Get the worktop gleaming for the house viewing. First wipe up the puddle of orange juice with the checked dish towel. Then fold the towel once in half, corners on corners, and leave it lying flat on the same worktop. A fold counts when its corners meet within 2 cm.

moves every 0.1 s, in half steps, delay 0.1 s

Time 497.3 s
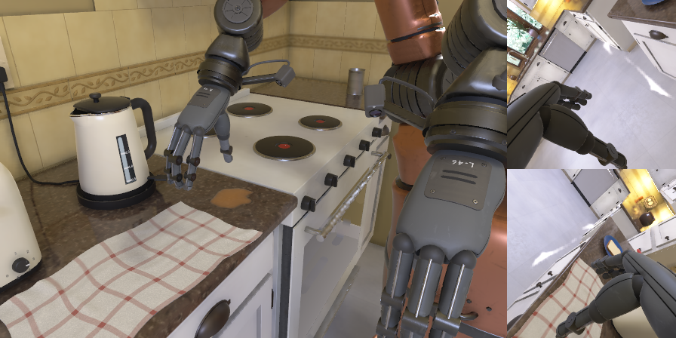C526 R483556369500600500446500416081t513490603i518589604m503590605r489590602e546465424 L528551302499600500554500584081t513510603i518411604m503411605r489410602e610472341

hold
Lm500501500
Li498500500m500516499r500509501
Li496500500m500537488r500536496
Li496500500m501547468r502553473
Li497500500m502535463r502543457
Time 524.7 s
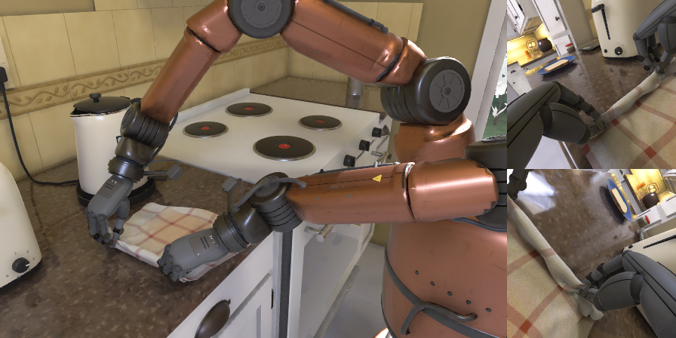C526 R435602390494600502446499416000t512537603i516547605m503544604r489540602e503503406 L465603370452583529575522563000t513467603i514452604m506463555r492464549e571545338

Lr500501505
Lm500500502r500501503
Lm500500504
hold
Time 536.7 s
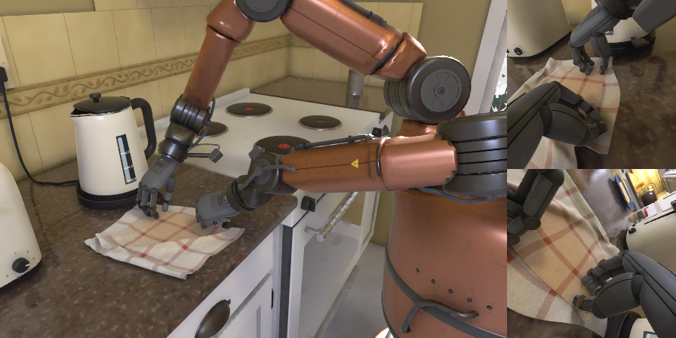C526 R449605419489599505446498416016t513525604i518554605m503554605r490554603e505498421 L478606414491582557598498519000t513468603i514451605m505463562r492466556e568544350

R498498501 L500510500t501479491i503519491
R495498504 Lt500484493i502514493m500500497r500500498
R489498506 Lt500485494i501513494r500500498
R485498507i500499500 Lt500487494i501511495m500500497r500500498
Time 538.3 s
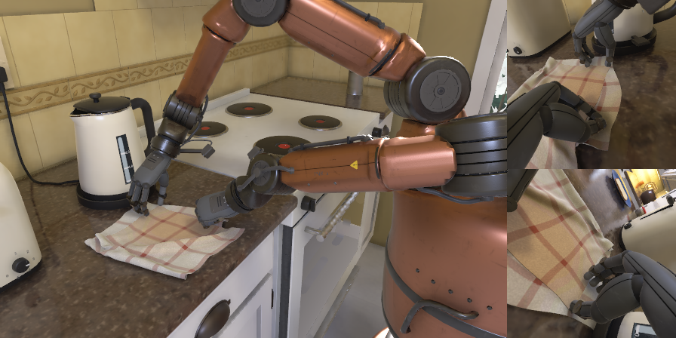C526 R445603421489599505446498416036t513515604i518564605m503564605r490561603e504500421 L478606414491582557598497519000t515464603i514455604m505463555r492465549e568544351

R529490497509500495500t500499500 Lm500500502r500500502
R527496498508500494500 Lt498497499i500502500
R519500498505500496500 Lt499495498i501504499m500500499r500500499
R510500500 Lm500500498
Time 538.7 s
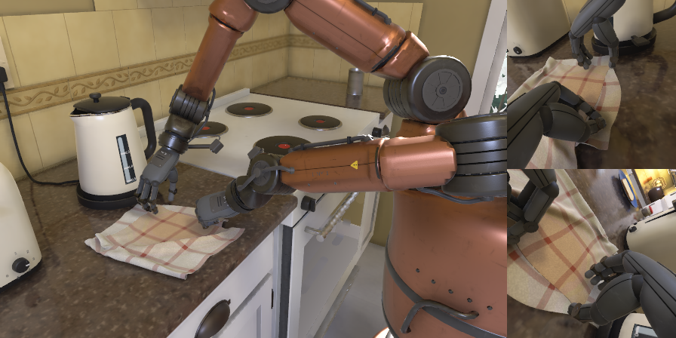C526 R451602421492599510446504416040t512513604i518565605m503566605r489566602e507495420 L478606414491582557598497519000t515464603i514455604m505463557r492465550e568544351

Lt499496499i500503499
R500500500 Lt499497499i500502499m500500498r500499499
Li500501500m500500499
R497504500 Lt499499500i500500501
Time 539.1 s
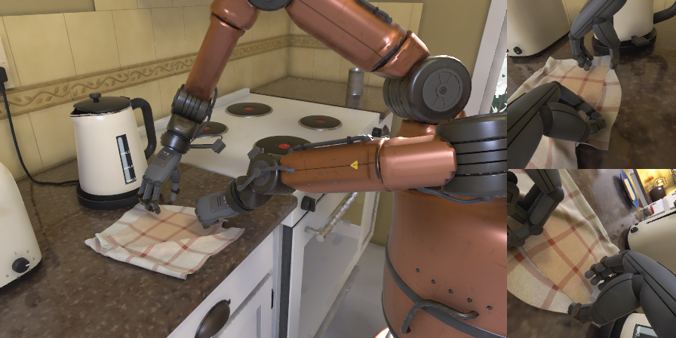C526 R451602421492599511446505416040t512513604i518565605m503566605r489566602e508494420 L478606414491582557598497519000t515464603i514455604m505463554r492464548e568544351

R497510500498500501500 Lt498499500m500500501r500501501
R498514501 Lt498500500i499499500m500500502
R498516501497500503500 Li499498500m500500503r500501502
R497512500t500504500i500498500m500499500r500498500 Lt498500500r500500502
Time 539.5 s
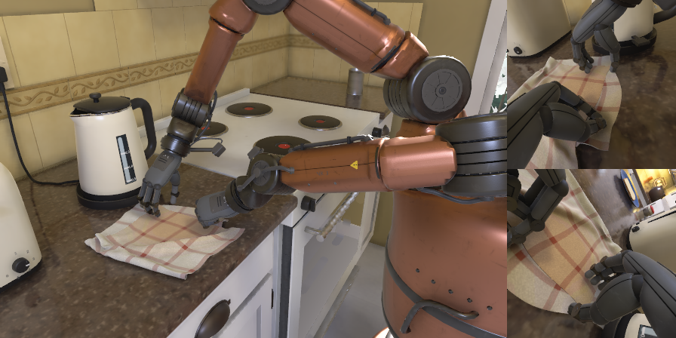C526 R451604421492599510446504416040t512513604i518565605m503566605r489566602e507495420 L478606414491582557598497519000t515464603i514455604m505463555r492465549e568544351

R496506498t501511498i500495499m500497499 Li499498501m500500503r500500502
R495502497t500502500i500499500m500499500r500494500 Lt498501501r500500502
R496500495t500508499i500495500m500497500r500494500 Lr500501502
R496500495t500501501m500496501r500496500 Li499497501m500500501
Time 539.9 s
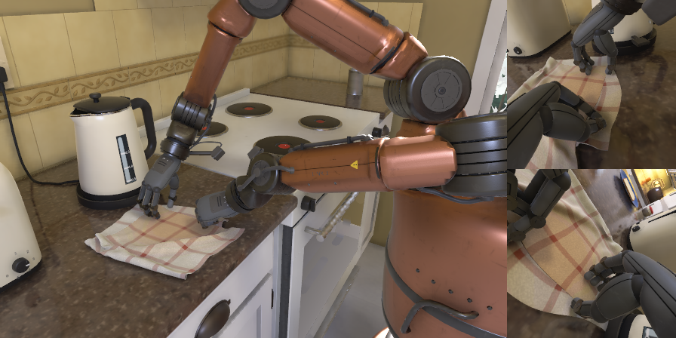C526 R450605420491599509445503416032t513519604i518563605m503564605r489562602e506497421 L478606414491582557598497519000t514464604i514455604m505463559r492465552e568544351

R496500495m500495500 Lm500500501r500500501
R496500495t500501501i500496500m500495500r500497500 Lr500500501
R496500495t500502500i500499500m500499500r500495500 Lt498502500m500500501
R496500495t501510498i500495499m500497499r500495500 Lr500500501
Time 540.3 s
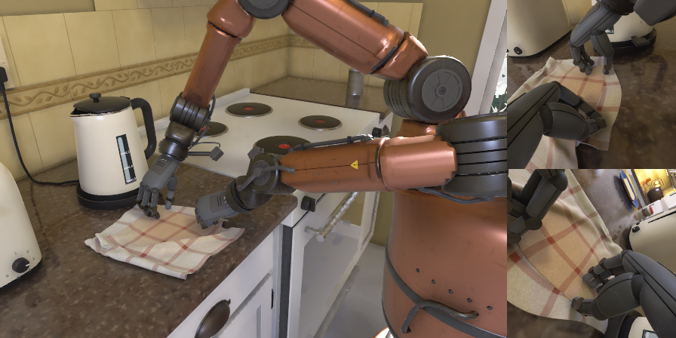C526 R450605419491599509445503416024t513522605i518557605m503558605r490557602e506497420 L478606414491582557598497519000t514464604i514455604m505463560r492466553e568544351

R496500495t500502499i500499500m500499499r500496500 Lm500500501
R498500494t500507498i500496499m500497499
R498500494t499500501i500498501m500496501r500497500
R496500495i500498501r500496500
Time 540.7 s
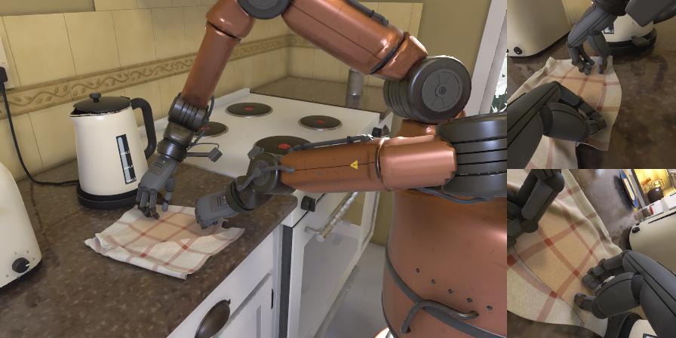C526 R449605418491599509446503416014t513528603i518554604m503556605r490553602e506497420 L478606414491582557598497519000t514465604i514455604m505463561r492466554e568544351

R496500495t500500502i500497501m500496501
R496500495t500503501i500495500m500494500r500496500
R496500495t500505500i500495500m500494500r500496500
Rt500506500i500494500m500494500r500496500
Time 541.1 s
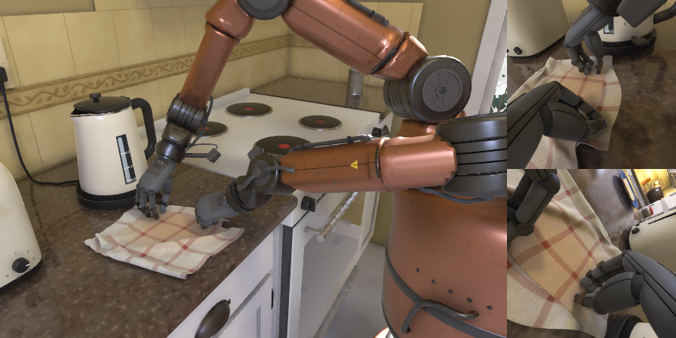C526 R448605417491599509445503416008t513529605i518550605m503550606r490548602e506497419 L478606414491582557598497519000t514465604i514455604m505463561r492466554e568544351

Rt500506500i500495500m500494500r500496500
Rt500506500i500494500m500494500r500496500
Rt500506499i500494499m500494499r500495500
Rt500506499i500494498m500494499r500495500
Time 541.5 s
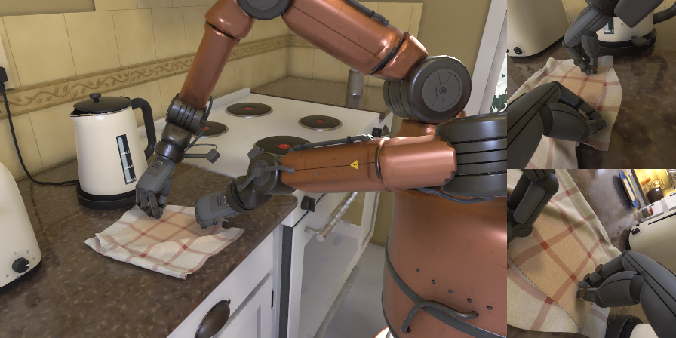C526 R448605417491599509446503416000t513535605i518545606m503544606r489544602e506497419 L478606414491582557598497519000t514465604i514455604m505463561r492466554e568544351

Rt500508497i499495498m500497498r500496500
Rt502518493i499490496m501496497
Rt503527488i498486494m501494496
Rt503527487i498484493m501493496
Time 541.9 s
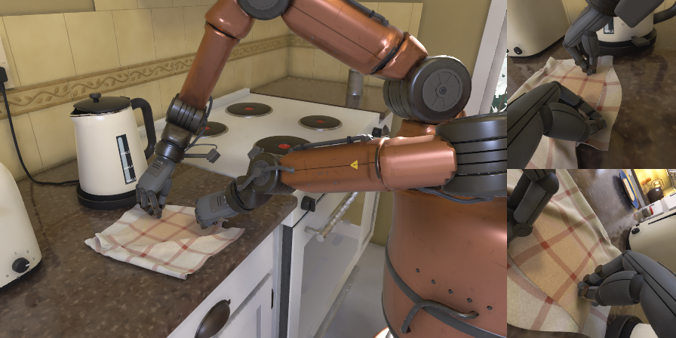C526 R448605417491599509445503416000t512538604i519543606m504540605r489539602e506497419 L478606414491582557598497519000t514465604i514455604m505463561r492466554e568544351

Rt503524488
hold
hold
hold
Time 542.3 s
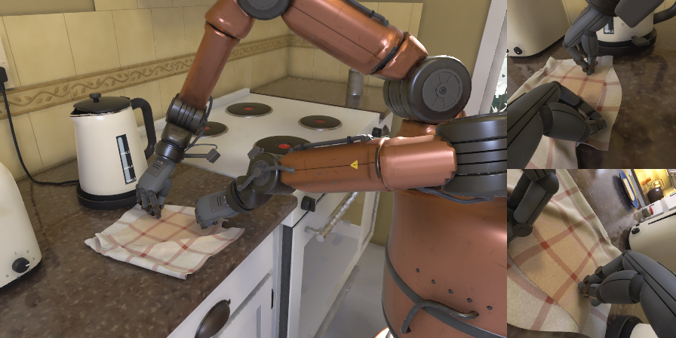C526 R448605417491599509445503416000t512541604i518544606m505540605r489538602e506497419 L478606414491582557598497519000t514465604i514455604m505463561r492466554e568544351

hold
hold
hold
hold
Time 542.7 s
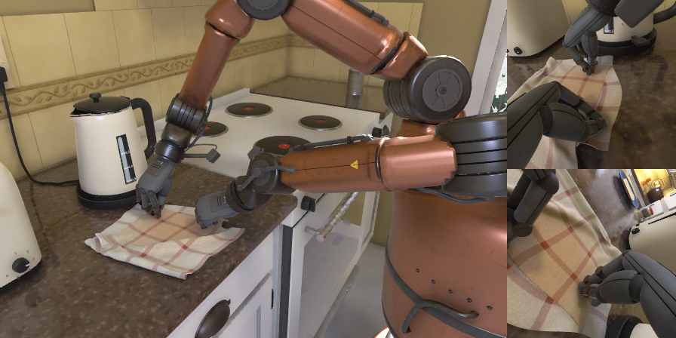C526 R448605417491599509445503416000t512541604i517544606m505540605r489538602e506497419 L478606414491582557598497519000t514465604i514455604m505463561r492466554e568544351

hold
hold
hold
hold
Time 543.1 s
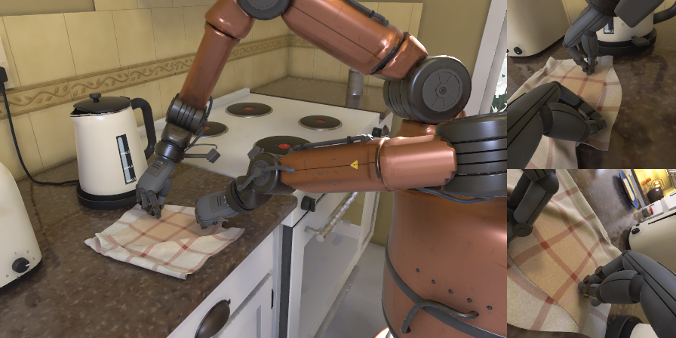C526 R448605417491599509445503416000t512541604i517544606m505540605r489538602e506497419 L478606414491582557598497519000t514465604i514455604m505463561r492466554e568544351

hold
hold
hold
hold
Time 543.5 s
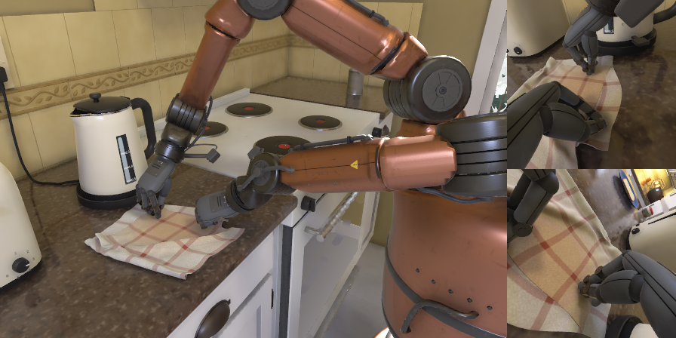C526 R448605417491599509445503416000t512541604i517544606m505540605r489538602e506497419 L478606414491582557598497519000t514465604i514455604m505463561r492466554e568544351

hold
hold
hold
hold
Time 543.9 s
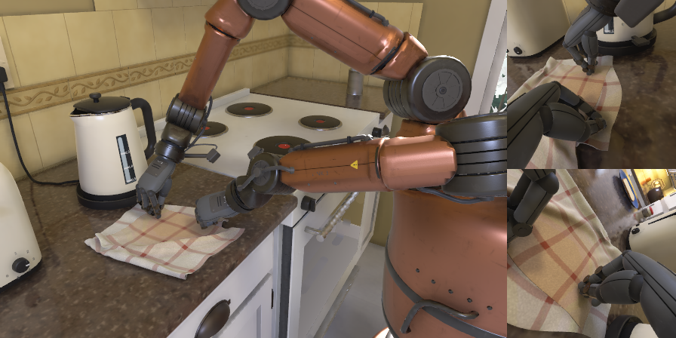C526 R448605417491599509446503416000t512541604i517544606m505540605r489538602e506497419 L478606414491582557598497519000t514465604i514455604m505463561r492466554e568544351

hold
hold
hold
hold
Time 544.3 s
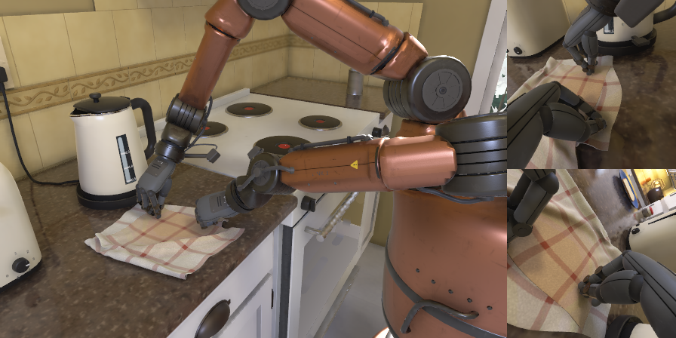C526 R448605417491599509445503416000t512541604i517544606m505540605r489538602e506497419 L478606414491582557598497519000t514465604i514455604m505463561r492466554e568544351

hold
hold
hold
hold
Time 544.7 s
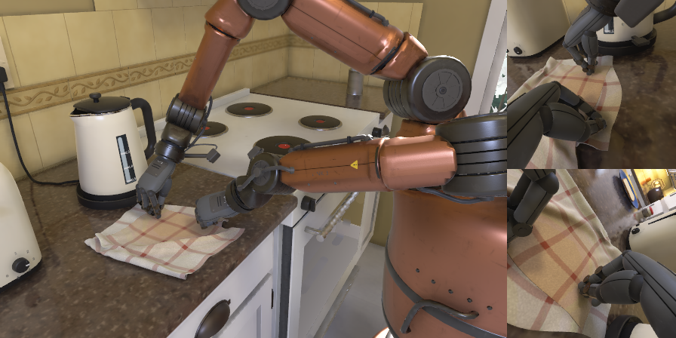C526 R448605417491599509446503416000t512541604i517544606m505540605r489538602e506497419 L478606414491582557598497519000t514465604i514455604m505463561r492466554e568544351

hold
hold
hold
hold
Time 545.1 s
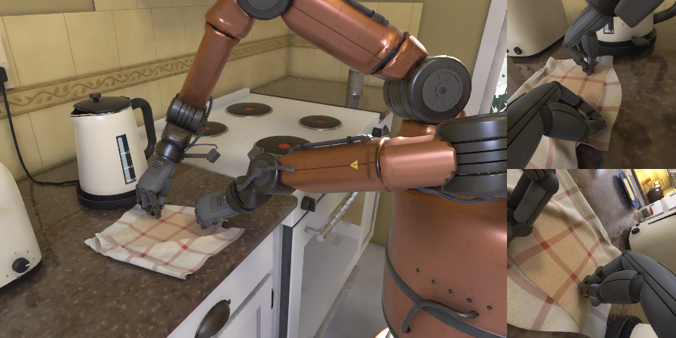C526 R448605417491599509445503416000t512541604i517544606m505540605r489538602e506497419 L478606414491582557598497519000t514465604i514455604m505463561r492466554e568544351

hold
hold
hold
hold
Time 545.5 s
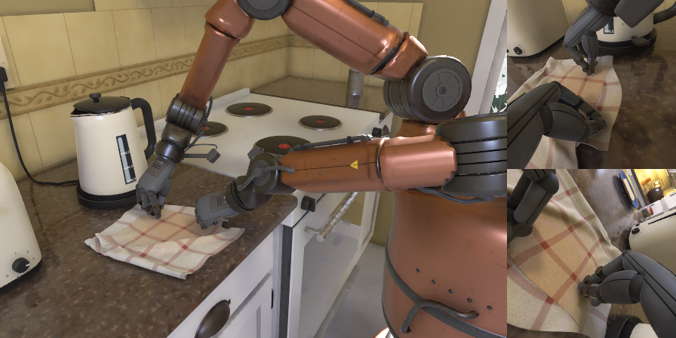C526 R448605417491599509446503416000t512541604i517544606m505540605r489538602e506497419 L478606414491582557598497519000t514465604i514455604m505463561r492466554e568544351

hold
hold
hold
hold
